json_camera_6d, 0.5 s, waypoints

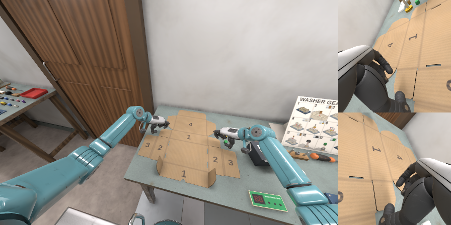R 298 169 667, -5 70 71, -59 -59 55, 26, tips 16 18 106, 16 76 108, 6 44 74. L -54 113 728, 6 72 69, -89 36 -29, 26, tips 16 -18 107, 17 -76 107, 6 -44 74. Base. Head 13 42. Camera 632, 0 -74 -67
{"right": {"position": [0.298, 0.169, 0.667], "rotation": [-0.805, 0.396, -0.443, -0.592, -0.592, 0.547], "gripper": 0.026, "thumb": [0.016, 0.018, 0.106], "index": [0.016, 0.076, 0.108], "middle": [0.006, 0.044, 0.074]}, "left": {"position": [-0.054, 0.113, 0.728], "rotation": [0.456, 0.598, -0.659, -0.888, 0.359, -0.289], "gripper": 0.026, "thumb": [0.016, -0.018, 0.107], "index": [0.017, -0.076, 0.107], "middle": [0.006, -0.044, 0.074]}, "base": [0.000, 0.000, 0.000], "head": [0.230, 0.739]}

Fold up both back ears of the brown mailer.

{"right": {"position": [0.314, 0.196, 0.729], "rotation": [-0.805, 0.399, -0.439, -0.592, -0.590, 0.549], "gripper": 0.027, "thumb": [0.017, 0.018, 0.107], "index": [0.016, 0.075, 0.107], "middle": [0.006, 0.044, 0.074]}, "left": {"position": [-0.056, 0.137, 0.794], "rotation": [0.454, 0.602, -0.657, -0.889, 0.356, -0.289], "gripper": 0.027, "thumb": [0.017, -0.019, 0.107], "index": [0.016, -0.076, 0.107], "middle": [0.006, -0.044, 0.075]}, "base": [0.000, 0.000, 0.000], "head": [0.230, 0.739]}
